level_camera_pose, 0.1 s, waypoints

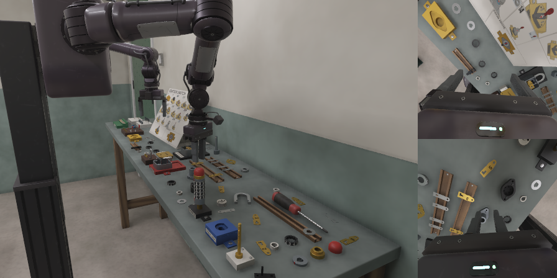R -38 318 953, -1 100 0, -56 0 -83, 28. L -279 241 1406, 1 100 0, 97 -1 -23, 110. Base. Camera 411, 0 26 97, 100 1 0
R490579488499600500444500417028 L430560602501600500597499477110 B500500500

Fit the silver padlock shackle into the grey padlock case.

R506580476500600500466500406027 L430560601500600500597500476110
